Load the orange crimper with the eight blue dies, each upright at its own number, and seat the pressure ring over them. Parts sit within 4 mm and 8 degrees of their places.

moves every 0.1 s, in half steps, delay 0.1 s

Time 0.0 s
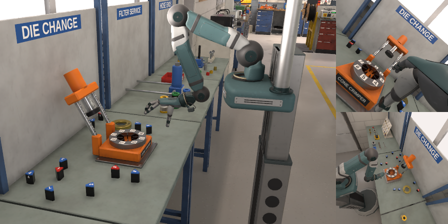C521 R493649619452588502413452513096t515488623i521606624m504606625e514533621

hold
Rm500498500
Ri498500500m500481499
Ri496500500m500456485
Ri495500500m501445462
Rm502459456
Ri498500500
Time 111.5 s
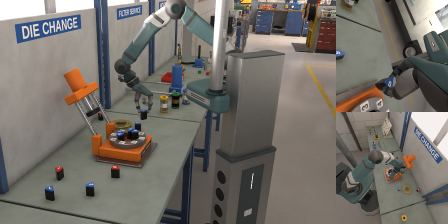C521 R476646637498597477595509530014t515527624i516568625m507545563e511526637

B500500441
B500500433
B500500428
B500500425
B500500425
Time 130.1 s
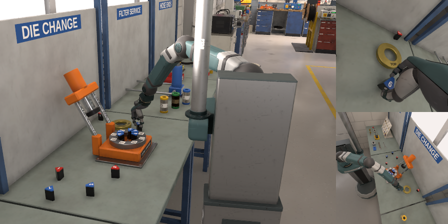C521 R465681674509599490436514575026t515518624i516575626m506543574e523563612

hold
hold
R500500500500500500500
Rt500505500i500495500
hold
Rt500505500i500495500
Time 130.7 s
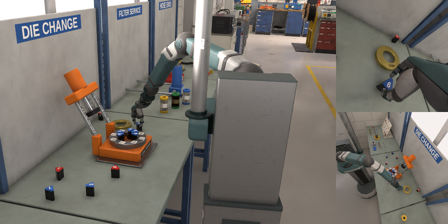C521 R465679674506600493435509575025t515519624i516574626m506543574e523561612

Rt500504500i500495500
Rt499499500i499495500
Ri499495500
Rt500501500i500498500
Rt501506499i501495498m500500498
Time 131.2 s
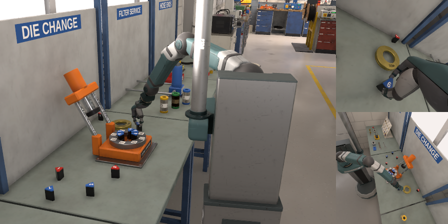C521 R465679674506600493435509575018t515522624i515567626m506543574e523561612

R503500500498506504500t501507499i501495498m500500497
R504502502494520509500t500508499i500494498m500500497
R504500502489528513500t500507499m500500497
R504500502489532515500m500500497
R504502502492524513500i501494499m500500497
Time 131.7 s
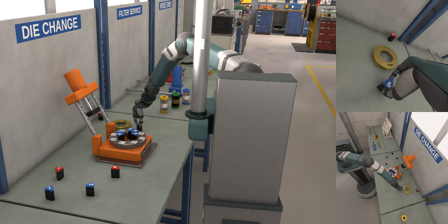C521 R465679674499599489444509583016t515524624i515566625m506544571e524560612

Rm500500497
R500500500498502501500
Rm500500497
R500500500500500500500
Rt501511498i501489497m500501499
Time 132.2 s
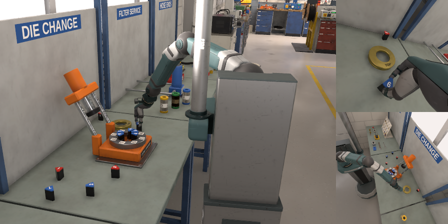C521 R465679674492599485453509588016t515524624i515566625m506544567e524560613

Rt501517496i502483495
Rt502519495i503482494m500501499
R502496499i503482494m500501498
R502486499
R500472500
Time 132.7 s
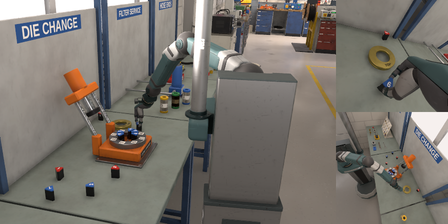C521 R465679674492599486453509588015t515525624i515565625m506545564e524560613

R497454500m500500499
R495434496
R489420491500498500500
R481410484500496500500
R472404478500494500500
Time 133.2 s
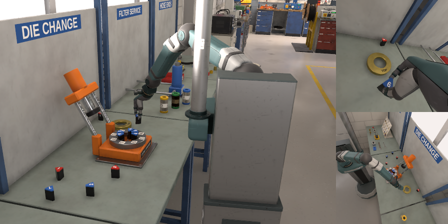C521 R464665673492599486453509588015t515525624i515565625m506545563e526549610

R466398473500492500500
R464404471499492498500
R467414475499494498500
R473432480500494500500
R482452486500496500500
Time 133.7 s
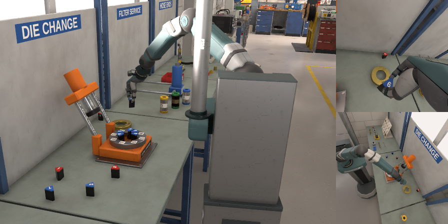C521 R456640667493599485447509584015t515525624i515565625m506545563e527535601

R490474490
R495490496
hold
R499498498
hold
